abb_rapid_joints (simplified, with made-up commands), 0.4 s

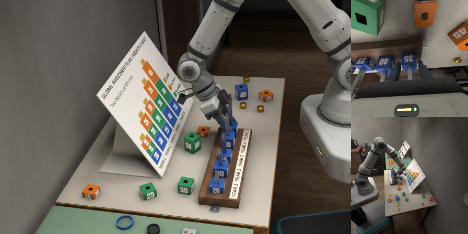R joints 5 30 119 8 60 8, 406 -3 60, -47 15 -87, -31 -95 0, 46. Torso joints 454. Base. Camera 594 1162 861, -2 -84 -54, -99 8 -8
MoveAbsJ [4.7,29.9,119.4,7.6,60.2,7.9], v10, fine, tool0;
g_MoveTo 46.4;
Set_torso [454.2];
Set_base [0.0,0.0,0.0];

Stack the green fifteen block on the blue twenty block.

MoveAbsJ [4.7,20.6,116.9,7.0,71.8,9.5], v200, fine, tool0;
Set_base [0.2,0.0,0.0];
